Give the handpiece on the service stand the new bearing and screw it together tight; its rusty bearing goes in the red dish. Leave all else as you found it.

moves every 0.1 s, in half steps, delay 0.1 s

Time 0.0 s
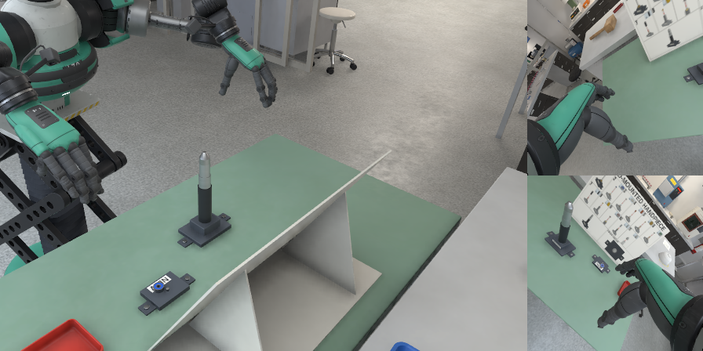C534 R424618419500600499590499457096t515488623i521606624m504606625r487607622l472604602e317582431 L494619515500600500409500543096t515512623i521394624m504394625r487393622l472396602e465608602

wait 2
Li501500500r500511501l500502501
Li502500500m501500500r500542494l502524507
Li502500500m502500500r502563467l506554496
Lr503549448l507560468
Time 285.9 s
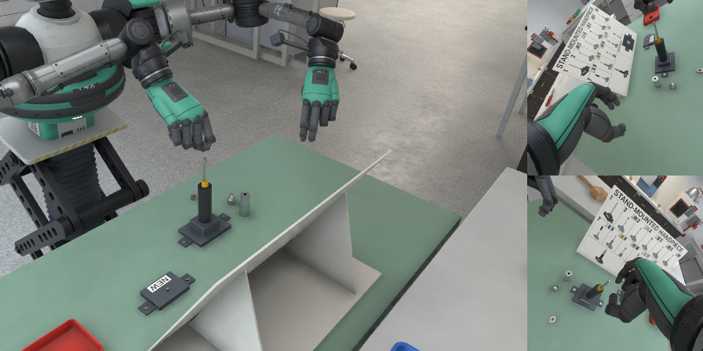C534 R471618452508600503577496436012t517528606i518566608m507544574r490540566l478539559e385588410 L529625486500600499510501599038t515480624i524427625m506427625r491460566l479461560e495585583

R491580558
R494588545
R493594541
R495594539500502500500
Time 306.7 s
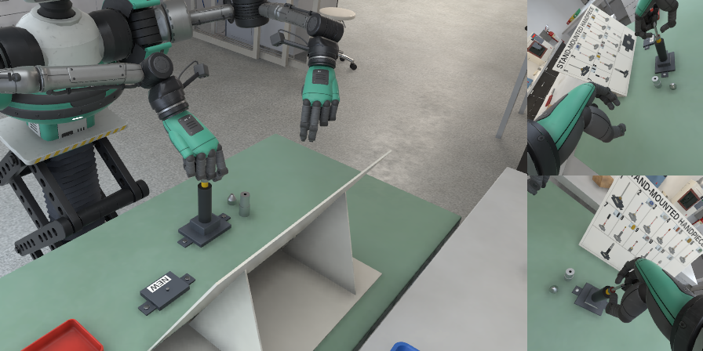C534 R477633447503600506576502435011t517529606i518565607m507544574r490541566l479540559e385577413 L529625485500600499509501600038t515480624i524427625m506427625r491460566l479461560e495585583

R471492463 L461524475500492500500t500499500i500501500m500502500r500500501l500500499
R456490439e432496474 L440536457500486500500t500492499i500504500m500504499r499500500
R446490422i499501500 L423544445500482500500t501480495i499511498m500510497r499500498l500500498
R443492414498500498500 L416548442500482500500t500497500i500502500m500502500r499500500l500500501
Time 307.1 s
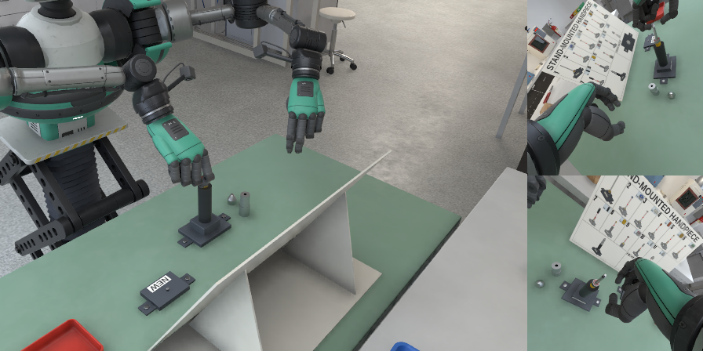C534 R470632438504600506576501435011t517528606i518565607m507544574r490540566l479540559e377576409 L520631479500600500502500600027t515473623i524431625m506431624r490460566l479461559e495585583

R443496412498500498500 L416550444500482500500t500508502i500497501m500496502r500500501
R445496412498500498500 L421550445500482502500e509486463
R445496412498500498500 L432542454498484502500
R445496410 L451528466498488500500m500499500
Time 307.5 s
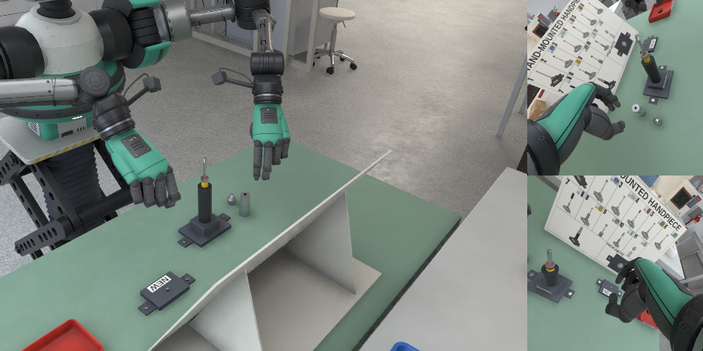C534 R456631417505600504576499435011t517528606i517566607m507544574r490540566l479540559e352581404 L501643466500600500487500599031t515475624i523430626m506430626r490460566l479461560e497583575

R445494412498500498500 L471516481
R447494416 L489506493500496500500
R455494431498500498500
R470496451
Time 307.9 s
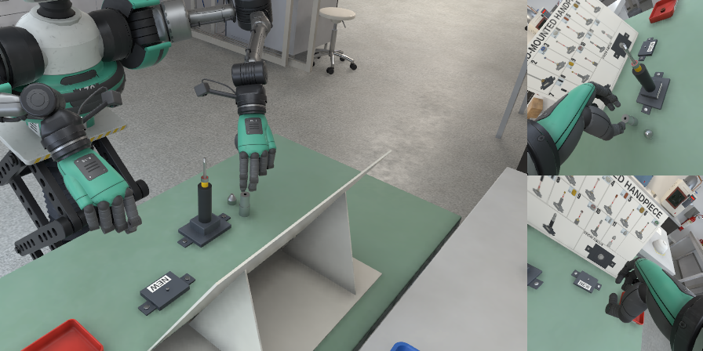C534 R445629401507600503576497435011t517528606i517566607m507544574r490540566l479540559e340585405 L497645464500600499484501599031t515476624i523430626m506430626r490460566l479461560e497583572

R483498474
R495500491
R500500498
hold
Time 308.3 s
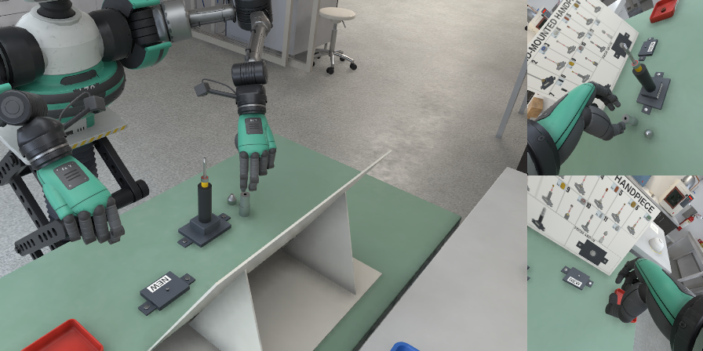C534 R442629396507600503576497435011t517528606i517566607m507544574r490540566l479540559e335587406 L497645464500600499484501599032t515476624i523430626m506430626r490460566l479461560e497583572

hold
L500514500
L500532500
L500548502
L500552502t500497500i500504500m500503500
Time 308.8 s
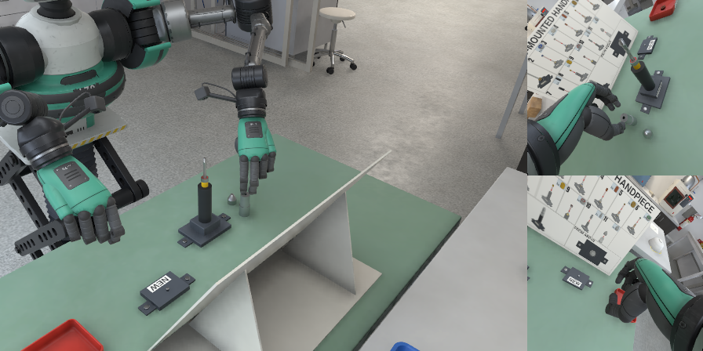C534 R442629396507600503576497435011t517528606i517566607m507544574r490540566l479540559e335587406 L497648464500600499484501599032t515476624i523430626m506430626r490460566l479461560e497584571

L498544500t500494500i500506500m500506500e503510492
Re499492504 L498530500i500506500e501502494
L500514500t500495500i500506500m500506500
Lt500496500i500506500m500506500
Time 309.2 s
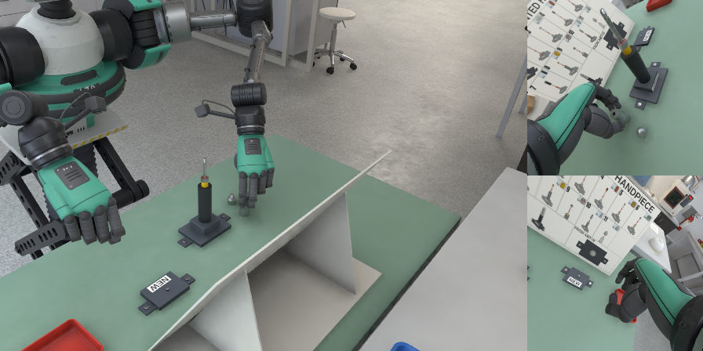C534 R442629396507600503576497435011t517528606i517566607m507544574r490540566l479540559e335587406 L497657464500600499484501599022t515471625i523435626m506435626r490460566l479461560e498586570

Lt500496500i500506500m500506500
L500500500t499500500i500507500m500501500
Lt500495499i500503499m500502499l500500499
Lt501489497i499504498m500504498r500500498l500500498
